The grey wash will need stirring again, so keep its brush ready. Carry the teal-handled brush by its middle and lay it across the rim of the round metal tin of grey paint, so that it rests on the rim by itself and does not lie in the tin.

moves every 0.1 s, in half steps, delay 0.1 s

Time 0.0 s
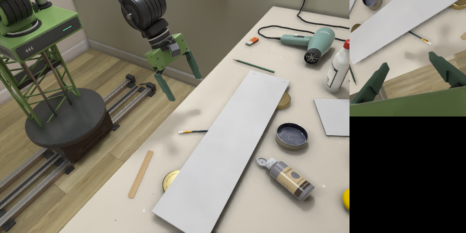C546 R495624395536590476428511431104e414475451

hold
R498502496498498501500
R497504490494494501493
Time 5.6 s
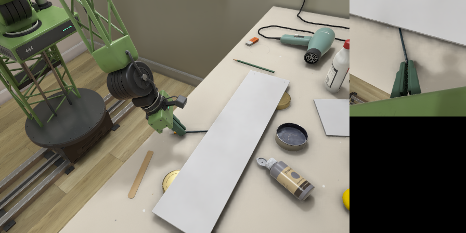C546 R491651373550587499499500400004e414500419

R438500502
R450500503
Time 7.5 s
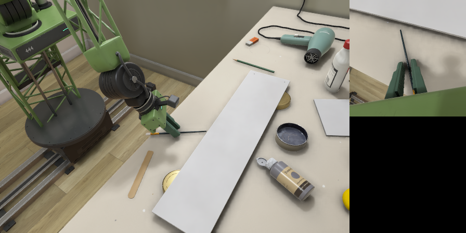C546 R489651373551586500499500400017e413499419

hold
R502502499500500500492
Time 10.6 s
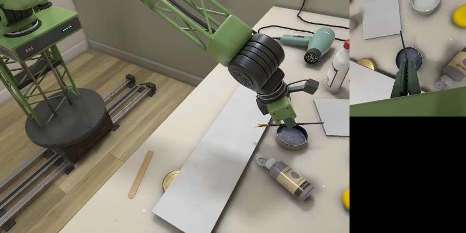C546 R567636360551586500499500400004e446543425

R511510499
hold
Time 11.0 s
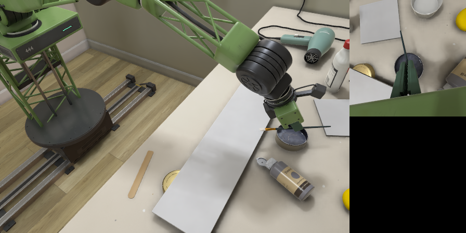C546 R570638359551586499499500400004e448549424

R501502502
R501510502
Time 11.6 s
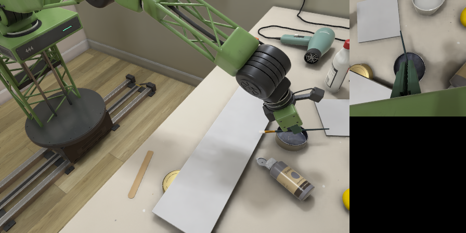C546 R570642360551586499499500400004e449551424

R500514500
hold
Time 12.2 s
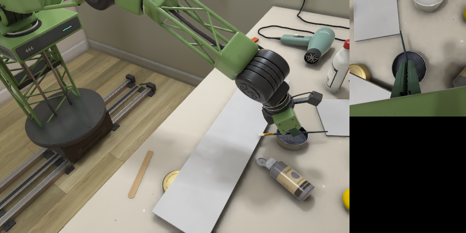C546 R570645360551586499499500400004e449552424

hold
hold
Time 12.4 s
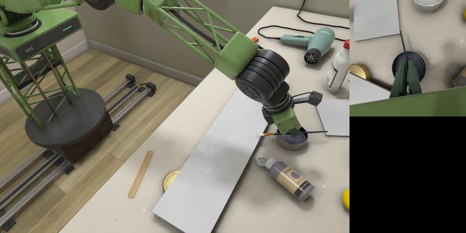C546 R570645360551586499499500400011e449552424

hold
hold
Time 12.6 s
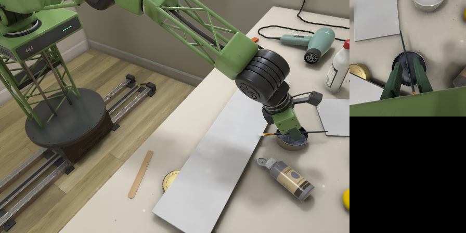C546 R570645360551586499499500400028e449552424

hold
R498494501
R497480499
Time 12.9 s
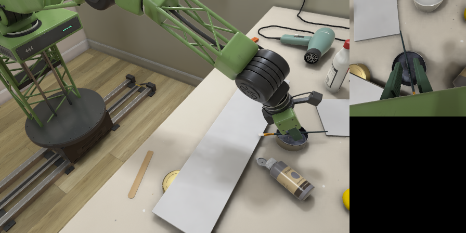C546 R570645360551586499499500400028e449552424

R493460499
R484444499
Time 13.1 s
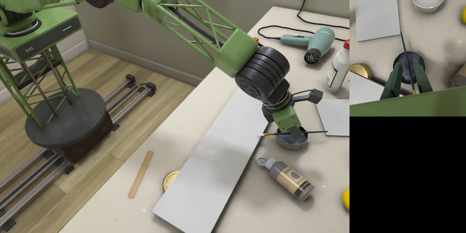C546 R570642360551586499499500400028e449551424

R472434503
R463432503
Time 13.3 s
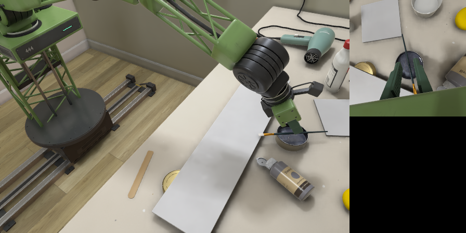C546 R568635360551586499499500400028e447546425

R462440501
R464450500500500500500
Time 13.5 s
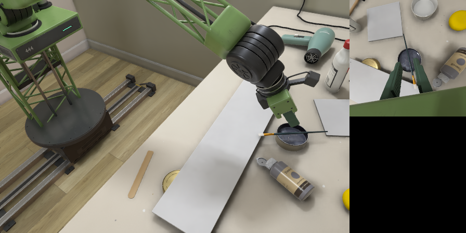C546 R564628360551586499499500400028e444537425

R470466499
R478474500
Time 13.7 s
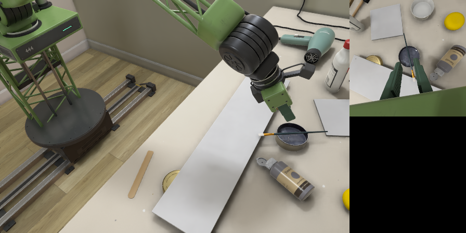C546 R560623361552586499499500400028e441530426

R487486500
hold
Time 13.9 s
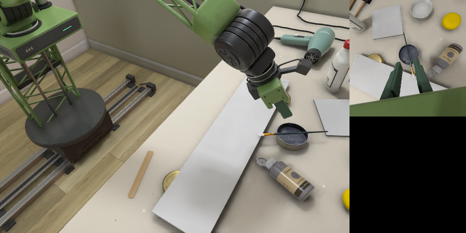C546 R558621360552586499499500400028e440527426

hold
hold
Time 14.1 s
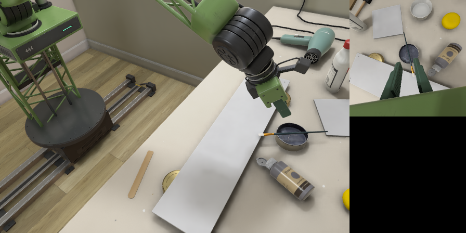C546 R558621361551586499499500400028e439525426

R500498500
hold
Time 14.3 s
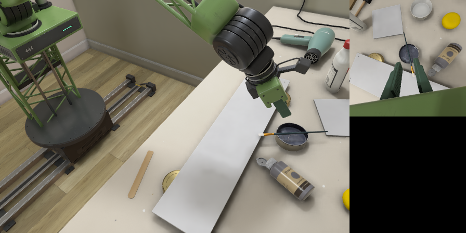C546 R558621361551586499499500400028e439526426

hold
hold
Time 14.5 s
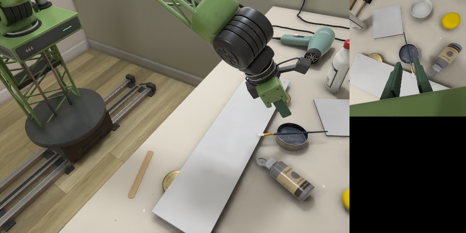C546 R558621361551586499499500400028e439526426

hold
hold
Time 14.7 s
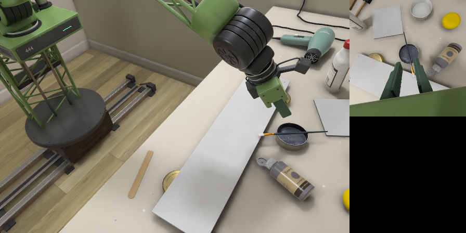C546 R558621361551586499499500400028e439526426

hold
hold
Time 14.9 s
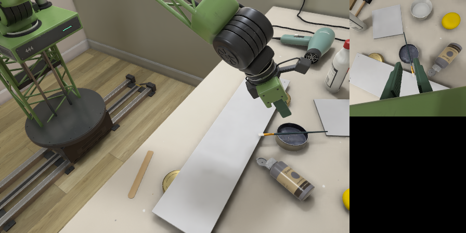C546 R558621361551586499499500400028e439526426

done
